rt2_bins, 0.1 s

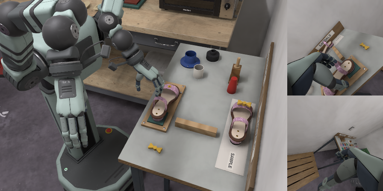R 540 -295 1258, 0 0 -100, 72 -69 0, 81, tips 13 -10 103, 18 89 104, 3 90 105, -11 90 102. L 441 38 1046, 3 -11 -99, -96 -30 0, 59, tips 13 -3 105, 18 -75 105, 4 -75 106, -10 -76 102. Base. Camera 906 -481 1721, -48 52 -71, 77 64 -6

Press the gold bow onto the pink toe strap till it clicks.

0 128 128 128 128 128 128 0 128 128 128 128 128 128 128 128 128 128 128 128 128 128 128 128 128 128 68 128 128 128 128 128 128 128 128 128 128 128 128 128 128 128
